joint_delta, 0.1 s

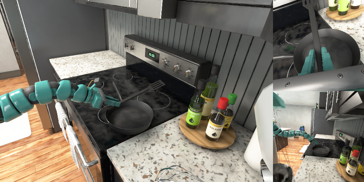R joints 1 6 -15 22 -47 -15 18, 775 -115 111, 86 -20 -46, -22 -97 0, 17. Torso joints 880. Camera 473 -711 561, 49 71 -50, 83 -56 3

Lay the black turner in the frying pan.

R502494485509503491463483
